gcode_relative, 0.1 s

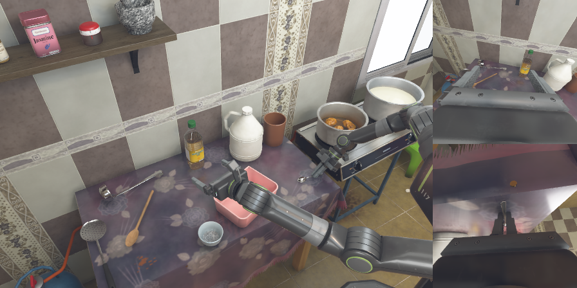R 250 -540 16, 61 21 -76, -32 95 0, 6. L 751 -226 419, 55 -79 -28, -82 -58 0, 110. Camera 755 477 1165, -3 -75 -67, -100 7 -3

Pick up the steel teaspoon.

T1 G91 G1 X0.5 Y0.1 Z7.4 A0.1 B0.0 C0.0 S4.1
